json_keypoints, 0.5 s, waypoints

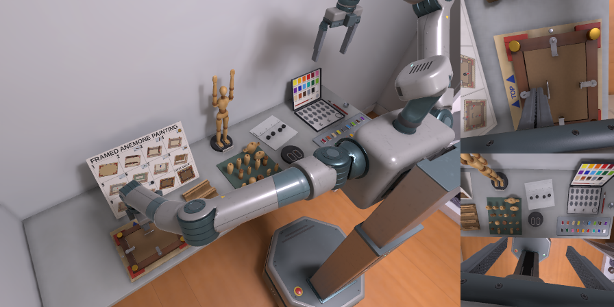R 441 -22 601, 0 0 -100, 0 -100 0, 128. L 360 811 53, 0 0 -100, -99 -13 0, 2. Base. Camera -229 780 1132, 56 -33 -76, -46 -89 5
{"right": {"points": [441.6, -22.2, 720.9, 441.3, 51.7, 600.9, 441.3, -96.3, 601.0]}, "left": {"points": [359.4, 810.2, 172.5, 349.1, 809.3, 52.5, 370.5, 812.1, 52.6]}, "base": [0.0, 0.0, 0.000]}

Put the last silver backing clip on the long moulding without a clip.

{"right": {"points": [442.5, -22.1, 720.6, 442.2, 51.8, 600.5, 442.2, -96.2, 600.7]}, "left": {"points": [360.9, 813.2, 171.2, 351.0, 812.0, 51.2, 370.8, 814.5, 51.2]}, "base": [0.1, -0.2, -0.001]}
